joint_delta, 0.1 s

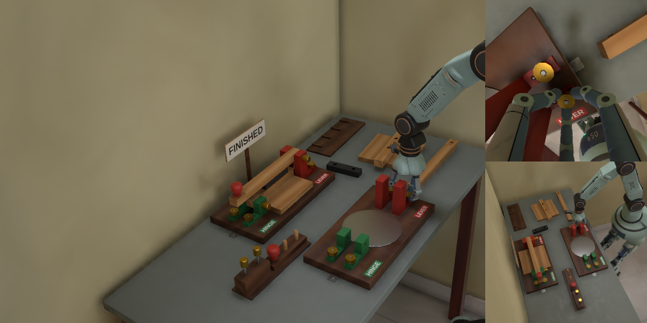R joints 26 10 125 7 35 139, 321 -164 56, 1 -1 -100, -98 -17 0, 20, tips 0 -17 146, 16 7 146, -17 11 146. Torso joints 181. Base. Camera 142 1394 1150, 36 -77 -52, -93 -36 -9

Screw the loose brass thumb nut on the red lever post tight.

R500499499499502525485t500517490i476489485m524485485 B500500500
